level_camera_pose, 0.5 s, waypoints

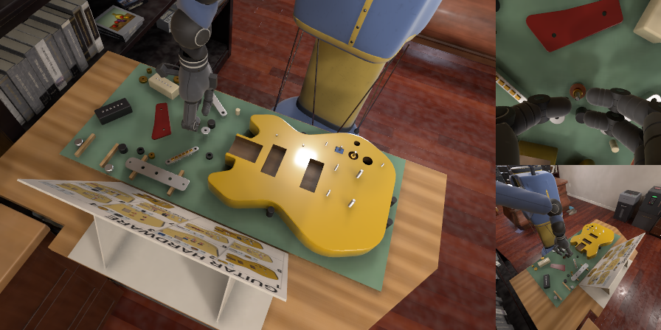R -78 672 553, 0 100 0, 20 0 98, 16, tips 0 -20 159, 15 18 160, -15 18 160. Base. Camera 716, 6 85 52, 100 -8 0
R481668388500600500520500598016t500500500i500500500m500500500 B500500500

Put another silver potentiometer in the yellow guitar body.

R481670388500600500520500598015
